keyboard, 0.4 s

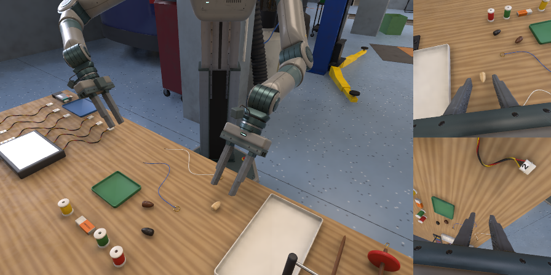R -329 480 783, 46 80 -39, 42 19 89, 35. L 49 511 498, -40 79 -46, -75 0 66, 51. Camera 575, 0 57 82, 100 0 0

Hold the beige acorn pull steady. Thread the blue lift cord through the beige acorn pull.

R> d25 f25 s33 i2 q5 j5
